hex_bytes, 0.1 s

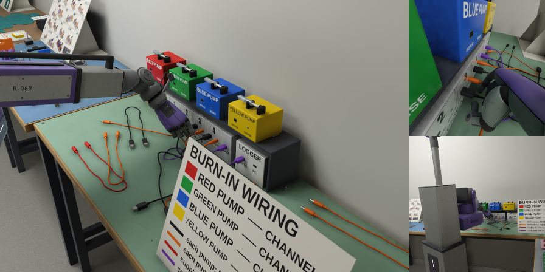R -61 683 1177, 35 88 33, 56 8 -82, 8, tips 18 29 104, 18 67 105, 7 36 87, -8 31 78, -19 32 71. Base. Camera 1530, 0 51 86, 100 1 0

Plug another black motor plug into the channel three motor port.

7E183777181A7FB7CBEA4800800800800800800800800800800800800800800800800800800
